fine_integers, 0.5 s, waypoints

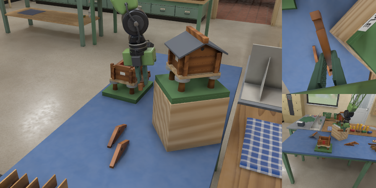R 875 -58 186, 14 -5 -99, 94 -31 15, 13. Base. Camera 808 -998 676, 5 87 -49, 100 -5 2
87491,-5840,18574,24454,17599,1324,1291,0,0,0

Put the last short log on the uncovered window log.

90362,5894,21398,19872,23523,1109,0,-3,-4,0
